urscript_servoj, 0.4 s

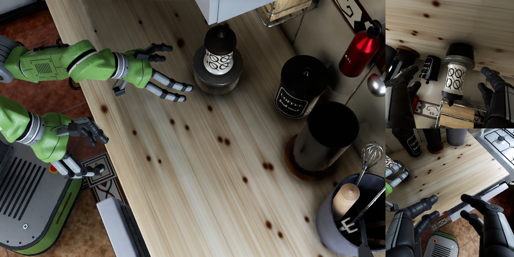R joints -27 6 92 46 121 139 -137, 571 20 265, 57 17 -81, 29 -96 0, 43, tips 18 -30 146, 18 29 146, -18 29 146, -18 -29 146. L joints 0 -16 79 65 122 97 102, 630 312 149, 65 47 -60, -68 71 -19, 121, tips 18 69 146, 18 -68 147, -18 -68 147, -18 68 147. Torso joints 689. Camera 871 -202 1213, -13 34 -93, 94 35 0
servoj([-0.4663, 0.1083, 1.6004, 0.8098, 2.1083, 2.4197, -2.3937]) # right
rq_move(167) # right
set_thumb([0.018, -0.030, 0.146]) # right
set_index([0.018, 0.029, 0.146]) # right
set_middle([-0.018, 0.029, 0.146]) # right
set_ring([-0.018, -0.029, 0.146]) # right
servoj([-0.0078, -0.2780, 1.3708, 1.1317, 2.1268, 1.7010, 1.7793]) # left
rq_move(10) # left
set_thumb([0.018, 0.069, 0.146]) # left
set_index([0.018, -0.068, 0.147]) # left
set_middle([-0.018, -0.068, 0.147]) # left
set_ring([-0.018, 0.068, 0.147]) # left
set_torso([0.689])

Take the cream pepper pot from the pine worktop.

servoj([-0.4657, 0.1562, 1.5353, 0.8630, 2.0542, 2.4907, -2.4511]) # right
set_thumb([0.018, -0.031, 0.146]) # right
set_index([0.018, 0.030, 0.147]) # right
set_middle([-0.018, 0.030, 0.147]) # right
set_ring([-0.018, -0.030, 0.146]) # right
servoj([0.0064, -0.4439, 1.3229, 1.2614, 2.1071, 1.3598, 1.8444]) # left
rq_move(9) # left
set_index([0.018, -0.069, 0.147]) # left
set_middle([-0.018, -0.069, 0.147]) # left
set_ring([-0.018, 0.069, 0.147]) # left
set_torso([0.683])
